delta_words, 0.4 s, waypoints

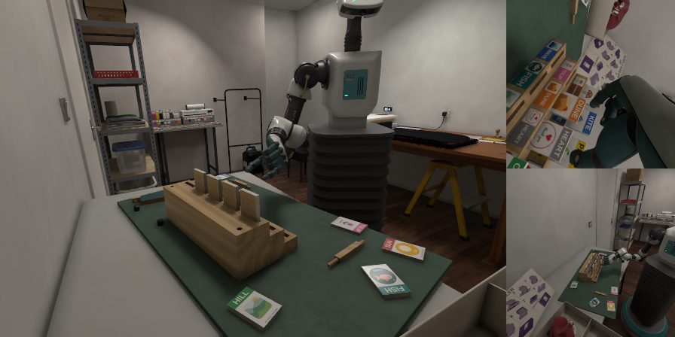R 4 224 708, -75 40 -53, 59 3 -81, 43, tips 15 7 125, 15 87 126, 6 43 74, -10 41 66, -21 39 60. Base. Camera 387, -1 29 96, 100 4 0

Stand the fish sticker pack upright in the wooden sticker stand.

R right 1 near 1 tipaway 0 close 1t501500500m500501499r500500499l500500500 B568599469
